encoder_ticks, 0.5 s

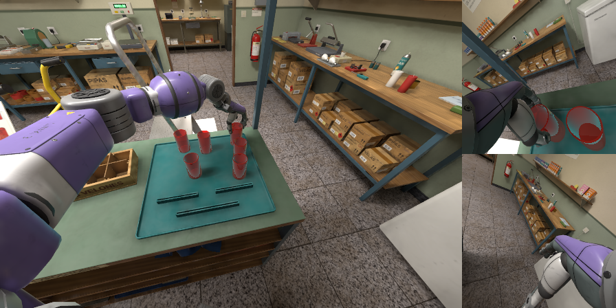R joints 125 115 -74 130 -94 84 -151, 301 -450 306, 0 0 -100, 97 -25 0, 96, tips 15 -12 123, 21 106 124, 4 106 125, -13 107 122. L joints 100 36 -86 65 84 -47 -2, 661 180 109, 0 0 -100, -87 50 0, 47, tips 15 -15 124, 24 -76 125, 7 -77 125, -10 -40 59. Torso joints 477. Base. Camera 140 26 508, 66 23 -72, 32 -95 0
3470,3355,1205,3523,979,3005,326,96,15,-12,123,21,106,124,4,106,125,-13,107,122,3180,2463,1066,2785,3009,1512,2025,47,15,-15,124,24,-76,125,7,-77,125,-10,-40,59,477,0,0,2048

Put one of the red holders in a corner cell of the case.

3469,3355,1203,3523,978,3003,326,96,15,-12,123,21,106,124,4,106,125,-13,107,122,3259,2608,1076,2913,3049,1429,2034,32,16,-37,120,23,-65,123,6,-65,122,-10,-42,56,477,0,0,2048
